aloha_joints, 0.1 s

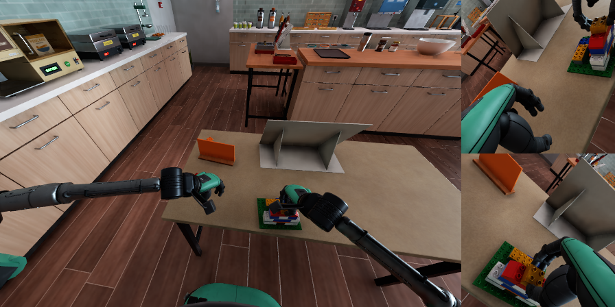R joints 10 45 -37 128 12 -73 50, 398 -144 835, 1 2 -100, 100 8 2, 25, tips 16 26 124, 25 66 125, 7 66 125, -10 43 56, -22 42 50. L joints 62 61 -88 126 32 -51 50, 399 113 847, 1 1 -100, -86 51 0, 39, tips 15 -20 124, 24 -74 125, 6 -74 125, -10 -40 66, -21 -39 60. Torso joints 293. Base. Head 7 40. Camera 115 11 1352, 71 9 -70, 12 -99 -1
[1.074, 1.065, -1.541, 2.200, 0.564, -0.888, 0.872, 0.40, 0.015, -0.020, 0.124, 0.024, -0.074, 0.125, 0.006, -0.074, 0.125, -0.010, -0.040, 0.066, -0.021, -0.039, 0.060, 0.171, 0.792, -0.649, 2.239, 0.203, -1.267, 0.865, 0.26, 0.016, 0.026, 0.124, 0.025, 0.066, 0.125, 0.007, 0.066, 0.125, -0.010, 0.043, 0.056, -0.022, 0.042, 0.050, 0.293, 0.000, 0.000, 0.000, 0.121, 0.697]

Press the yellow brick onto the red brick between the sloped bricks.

[1.076, 1.065, -1.540, 2.202, 0.565, -0.890, 0.871, 0.40, 0.015, -0.020, 0.124, 0.024, -0.075, 0.125, 0.006, -0.075, 0.125, -0.010, -0.040, 0.066, -0.021, -0.039, 0.060, 0.173, 0.794, -0.646, 2.246, 0.211, -1.281, 0.863, 0.12, 0.016, 0.025, 0.124, 0.025, 0.065, 0.125, 0.007, 0.065, 0.125, -0.010, 0.044, 0.056, -0.021, 0.041, 0.051, 0.292, 0.000, 0.000, 0.000, 0.120, 0.696]
